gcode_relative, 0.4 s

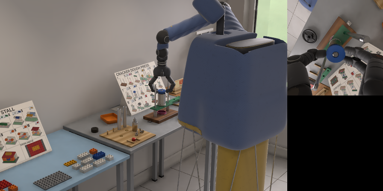R 650 -193 910, 0 0 -100, 73 68 0, 46, tips 0 -35 160, 15 34 162, -15 34 161. Base. Camera -1339 1729 1815, 71 -63 -32, -66 -75 0

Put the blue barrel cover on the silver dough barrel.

G91 G1 X-1.7 Y-0.3 Z-9.3 A0.0 B0.0 C0.0 S31.5
